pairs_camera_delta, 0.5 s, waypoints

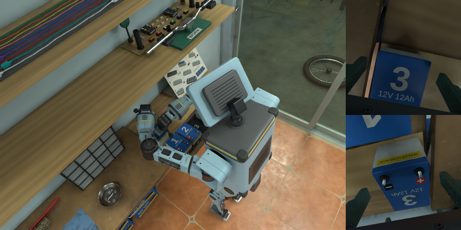R -84 120 1601, -16 39 91, -61 68 -40, 110. L -178 68 1659, -3 49 87, 62 -67 40, 110. Base. Camera 1474, -14 -60 -79

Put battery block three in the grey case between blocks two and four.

R: position x=+6 y=+26 z=+35 rotation rx=+0.2 ry=+0.2 rz=+0.5 grip=+1 | L: position x=+7 y=+26 z=+34 rotation rx=+0.0 ry=-0.1 rz=+0.1 grip=+1 | base forward=+0 left=+0 turn_left=+0.0
